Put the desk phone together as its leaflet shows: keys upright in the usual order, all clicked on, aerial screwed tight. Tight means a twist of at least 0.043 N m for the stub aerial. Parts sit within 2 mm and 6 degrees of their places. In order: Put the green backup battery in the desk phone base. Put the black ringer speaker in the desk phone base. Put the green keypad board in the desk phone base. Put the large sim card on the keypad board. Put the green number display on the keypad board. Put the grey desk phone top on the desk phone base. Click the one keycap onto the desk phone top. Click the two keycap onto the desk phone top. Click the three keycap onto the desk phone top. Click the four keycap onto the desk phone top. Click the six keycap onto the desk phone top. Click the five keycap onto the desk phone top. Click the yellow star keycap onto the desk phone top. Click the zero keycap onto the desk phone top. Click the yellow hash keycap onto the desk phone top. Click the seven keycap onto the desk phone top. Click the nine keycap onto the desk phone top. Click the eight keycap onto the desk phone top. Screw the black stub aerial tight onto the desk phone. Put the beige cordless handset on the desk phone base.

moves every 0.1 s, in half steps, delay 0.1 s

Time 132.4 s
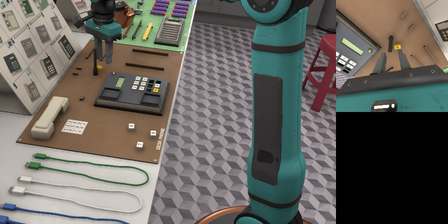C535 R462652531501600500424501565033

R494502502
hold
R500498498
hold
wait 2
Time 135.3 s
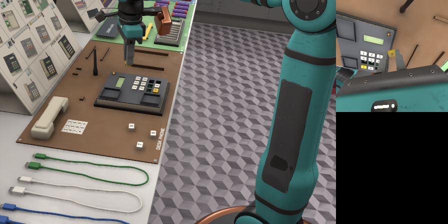C535 R486646519499600500471500596019

R597506449500556498500
R589514453500552498500
R568522465498538500500
R544522478498524500500
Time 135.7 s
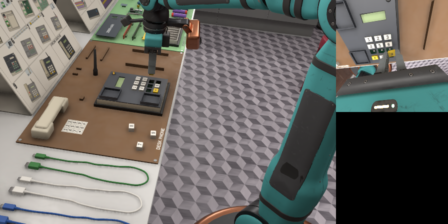C535 R504649510500600500509500600019

R522516490
R510506494500504498500
hold
hold
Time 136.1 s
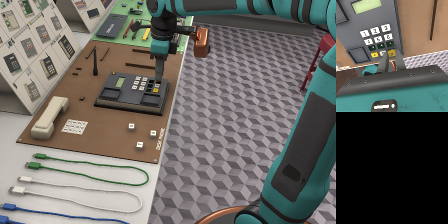C535 R507651508500600500514500599019

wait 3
R500510500
R502520500
R502518500
hold
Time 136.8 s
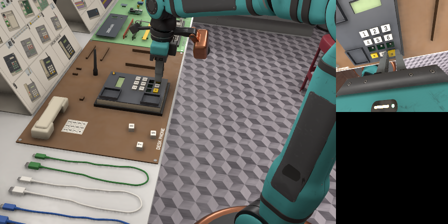C535 R507653509500600500514500599019

hold
hold
R500498498500500500510
R500498498500500500506
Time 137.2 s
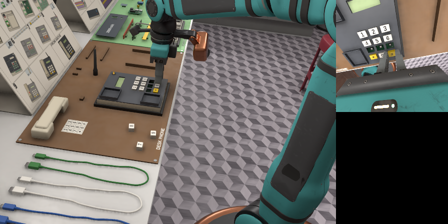C535 R507654509500600500514500599020

hold
R502498498
R502496498
R502490498
